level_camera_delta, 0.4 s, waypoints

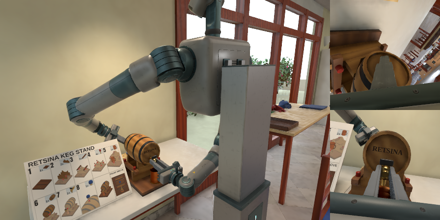R -74 495 945, -62 -9 78, 78 0 62, 20. L -233 474 1134, 79 58 21, 22 -58 78, 0. Base. Camera 636, -1 21 98, 100 3 0

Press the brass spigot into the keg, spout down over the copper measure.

R500499500501500501480 L499500502499501500501 B500500500
